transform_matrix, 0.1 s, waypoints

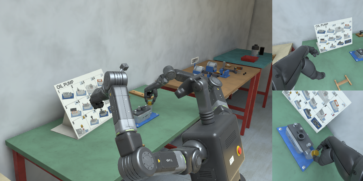R 576 -210 88, 0 0 -100, 90 43 0, 6, tips 15 31 124, 15 62 126, 6 43 73, -10 40 65, -21 39 58. L 458 331 259, 8 -49 -87, -99 -17 1, 70, tips 15 -4 125, 24 -89 126, 6 -89 126, -10 -40 66, -22 -39 60. Base. Camera -257 1145 714, 54 -78 -33, -81 -58 5
right matrix: -0.435 0.901 -0.003 0.576 0.901 0.435 -0.001 -0.210 0.000 -0.003 -1.000 0.088; gripper: 0.006; thumb: 0.015 0.031 0.124; index: 0.015 0.062 0.126; middle: 0.006 0.043 0.073; ring: -0.010 0.040 0.065; little: -0.021 0.039 0.058
left matrix: 0.150 -0.986 0.080 0.458 -0.852 -0.169 -0.495 0.331 0.501 0.006 -0.865 0.259; gripper: 0.070; thumb: 0.015 -0.004 0.125; index: 0.024 -0.089 0.126; middle: 0.006 -0.089 0.126; ring: -0.010 -0.040 0.066; little: -0.022 -0.039 0.060
base: 0.000 0.000 0.000

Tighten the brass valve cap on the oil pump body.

right matrix: -0.406 0.914 -0.004 0.575 0.914 0.406 -0.001 -0.210 0.000 -0.004 -1.000 0.088; gripper: 0.000; thumb: 0.021 0.073 0.101; index: 0.025 0.018 0.099; middle: 0.006 0.043 0.069; ring: -0.010 0.040 0.061; little: -0.020 0.039 0.055
left matrix: 0.146 -0.986 0.081 0.457 -0.853 -0.167 -0.494 0.331 0.500 0.003 -0.866 0.260; gripper: 0.071; ring: -0.010 -0.041 0.066; little: -0.021 -0.039 0.059
